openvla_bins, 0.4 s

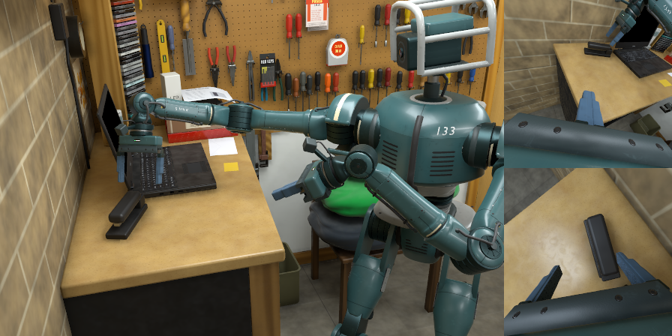R -313 30 1324, -3 100 3, -98 -4 18, 101. L 61 60 1092, -81 36 47, 33 -39 86, 0. Camera 668, -4 -92 -40

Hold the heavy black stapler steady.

109 146 136 143 120 119 234 110 138 139 126 128 125 0
